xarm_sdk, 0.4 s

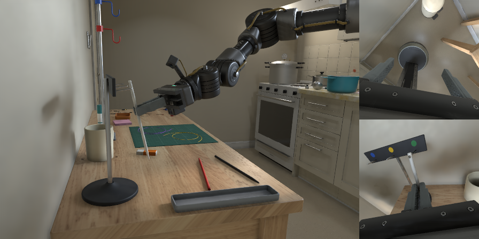R 560 -735 1020, 92 -28 -29, -30 -95 -6, 6. L 386 -22 1177, 0 0 -100, 0 -100 0, 110. Camera 975 -269 1129, -75 -62 -21, -64 77 1
right.set_servo_cartesian([559.8, -735.0, 1019.8, -168.3, -73.0, -28.9])
right.set_gripper_position(45)
left.set_servo_cartesian([386.2, -21.6, 1177.1, -179.9, 0.1, 0.0])
left.set_gripper_position(850)

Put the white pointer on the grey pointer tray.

right.set_servo_cartesian([544.9, -697.0, 1011.1, -169.8, -55.8, -29.9])
right.set_gripper_position(3)
left.set_servo_cartesian([386.5, -21.5, 1177.1, -180.0, 0.0, 0.0])
